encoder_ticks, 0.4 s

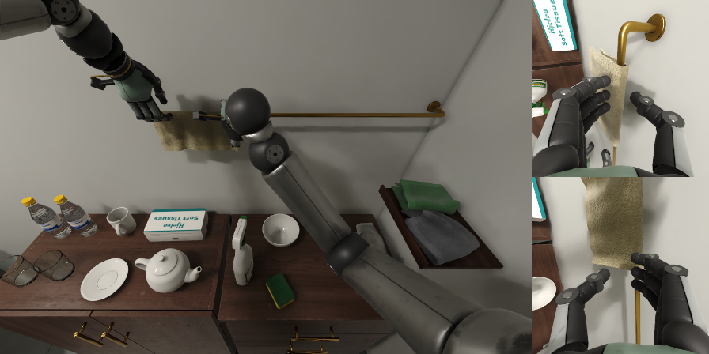R joints 47 0 -35 108 8 -96 29, 681 3 521, 83 14 -54, 55 -6 83, 31, tips 0 -25 145, 23 24 147, 0 24 147, -23 24 147. L joints 127 31 -116 76 -60 16 -50, 749 195 552, 54 -18 -83, 82 -13 56, 28, tips 0 24 145, 23 -23 146, 0 -22 146, -23 -22 146. Torso joints 880. Base. Head -8 42. Camera 139 -11 813, 73 -10 -67, -14 -99 0
2583,2050,1654,3282,2144,961,2381,31,0,-25,145,23,24,147,0,24,147,-23,24,147,3492,2399,729,2914,1369,2225,1484,28,0,24,145,23,-23,146,0,-22,146,-23,-22,146,880,0,0,2048,1957,2525

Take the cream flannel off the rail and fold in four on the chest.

2710,1988,1657,3120,2153,891,2410,31,0,-24,145,23,24,147,0,24,147,-23,24,147,3492,2392,707,2915,1392,2229,1495,29,0,24,145,23,-23,147,0,-22,146,-23,-22,146,879,0,0,2048,1957,2525
